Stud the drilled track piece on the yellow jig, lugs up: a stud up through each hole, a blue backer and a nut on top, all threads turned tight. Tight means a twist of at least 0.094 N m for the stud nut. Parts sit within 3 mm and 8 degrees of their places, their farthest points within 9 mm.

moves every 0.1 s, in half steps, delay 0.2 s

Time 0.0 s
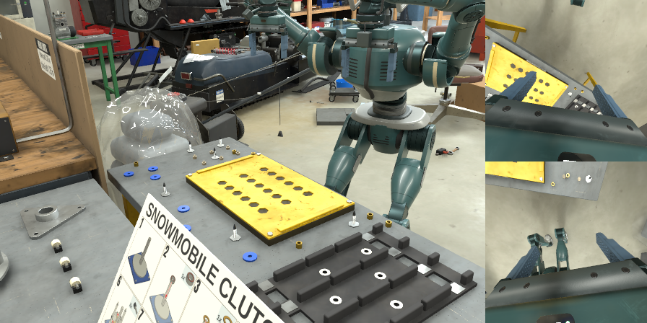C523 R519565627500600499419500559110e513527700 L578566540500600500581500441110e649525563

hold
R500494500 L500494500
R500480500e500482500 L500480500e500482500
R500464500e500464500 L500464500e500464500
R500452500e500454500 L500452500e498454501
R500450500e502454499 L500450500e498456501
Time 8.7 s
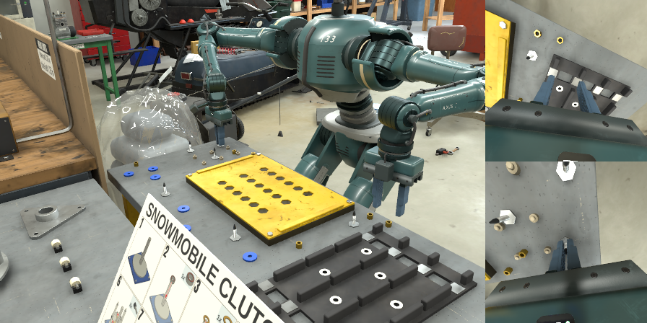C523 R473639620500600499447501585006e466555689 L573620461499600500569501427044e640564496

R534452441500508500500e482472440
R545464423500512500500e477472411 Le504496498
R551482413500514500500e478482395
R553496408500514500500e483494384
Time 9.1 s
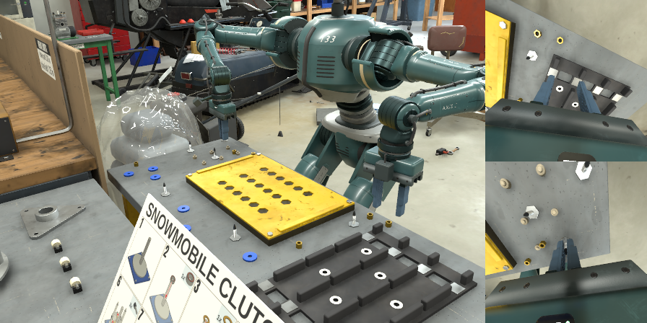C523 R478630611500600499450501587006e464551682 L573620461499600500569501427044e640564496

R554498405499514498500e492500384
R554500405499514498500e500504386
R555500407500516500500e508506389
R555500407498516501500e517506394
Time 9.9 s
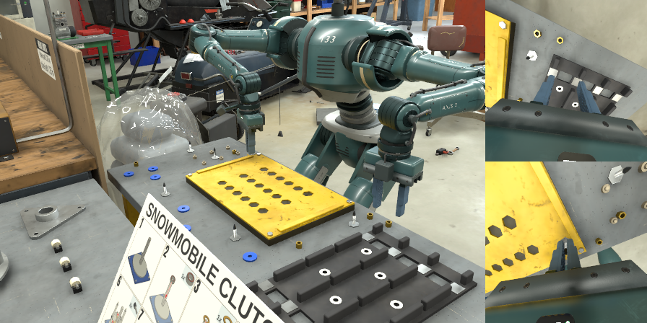C523 R501629571500600500470500595006e464550635 L573620461499600500569501427044e640563496

R552498406497514499500
R554500409498514501500
R549498414498514501500
R538500432498510501500
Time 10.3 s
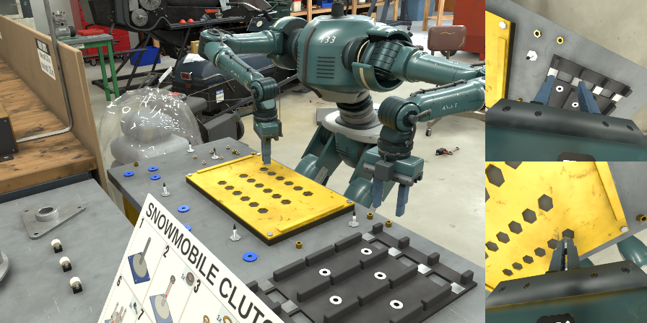C523 R513629551500600500480500598006e473552615 L573620461499600500569501427044e640564496

R525500455500506500500
R511504477
R503508492
R500510500498500501500
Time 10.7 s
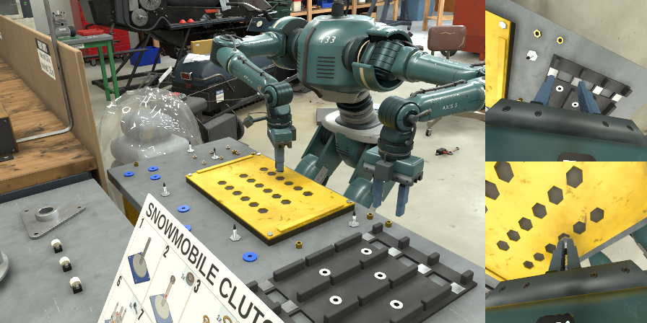C523 R520629539500600500487500599006e484556602 L573620461499600500569501427044e640564496

hold
hold
R500502500
hold
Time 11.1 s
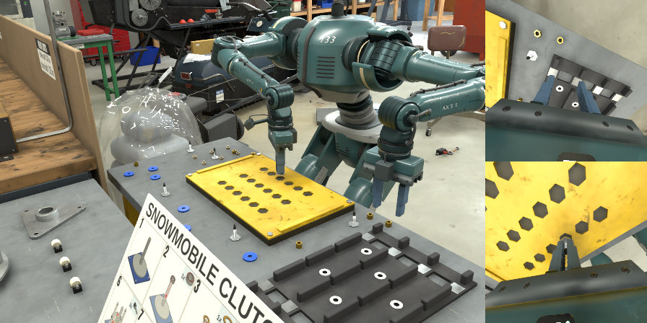C523 R520630538499600499487501599006e484556602 L573620461499600500569501427044e640564496

hold
hold
R500500500501502497500
hold
R499504498
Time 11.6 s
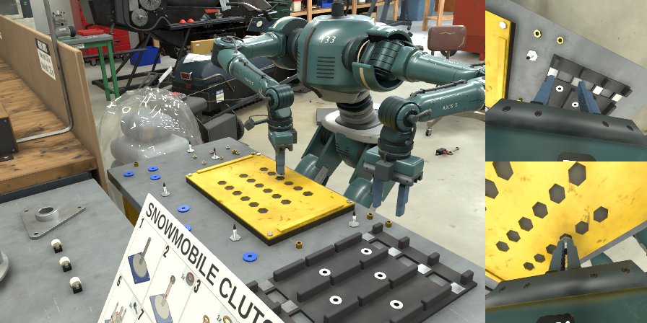C523 R520631538499600499487501599006e484557602 L573620461499600500569501427044e640564496

R499506498
R500510500
R500512500e503502496
R500514500e505498496
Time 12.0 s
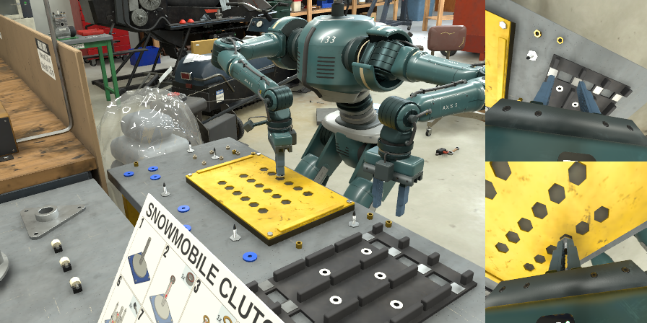C523 R520631538501600500488500599006e484558602 L573620461499600500569501427044e640564496

R500512500e503504496
R500508500e500508500
R500502500e500500500 L500498500
R500502500
